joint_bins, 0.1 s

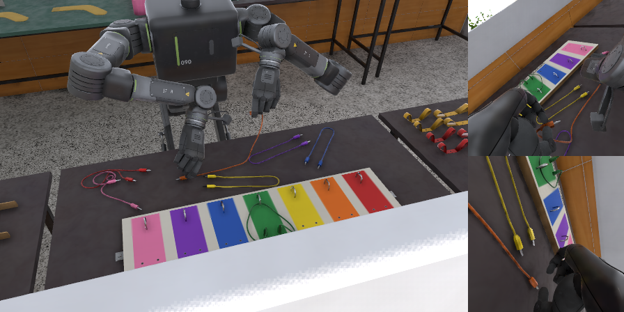R joints 107 20 -115 117 51 -100 86, 465 -127 30, 2 -55 -84, 100 4 0, 13, tips 17 27 106, 17 67 108, 7 44 74, -10 41 66, -21 39 59. L joints 68 39 -39 132 62 -99 55, 420 103 159, -6 -17 -98, -94 34 0, 1, tips 18 -35 106, 19 -56 108, 7 -45 63, -10 -43 55, -22 -42 50. Torso joints 193. Base. Camera 1253 -177 748, -74 19 -65, 26 96 -1

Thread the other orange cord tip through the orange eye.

128 128 128 128 128 128 128 34 128 128 128 128 128 128 128 128 128 128 128 128 128 128 128 128 128 128 128 128 128 128 2 128 128 128 128 128 128 128 128 128 128 128 128 128 128 128 128 128 128 128
